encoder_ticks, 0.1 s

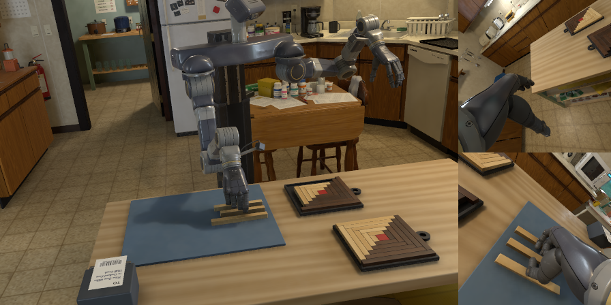R joints 11 30 -3 93 -2 -87 10, 562 -280 22, 0 4 -100, 95 -30 -1, 11, tips 18 29 106, 18 65 107, 7 43 74, -10 40 66, -21 39 60. L joints 90 86 -46 101 88 -97 8, 393 432 284, 0 0 -100, -100 0 0, 96, tips 15 12 123, 21 -106 124, 4 -106 125, -13 -107 122, -28 -104 102. Torso joints 550. Base. Camera 1614 -761 696, -85 36 -38, 42 90 -8
2174,2387,2017,3110,2022,1060,2157,11,18,29,106,18,65,107,7,43,74,-10,40,66,-21,39,60,3070,3029,1520,3192,3052,944,2141,96,15,12,123,21,-106,124,4,-106,125,-13,-107,122,-28,-104,102,550,0,0,2048

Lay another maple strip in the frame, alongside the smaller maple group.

2175,2381,2017,3107,2021,1071,2157,11,18,28,106,18,65,107,7,43,74,-10,40,66,-21,39,59,3070,3029,1520,3192,3052,944,2141,96,15,12,123,21,-106,124,4,-106,125,-13,-107,122,-28,-104,102,550,0,0,2048
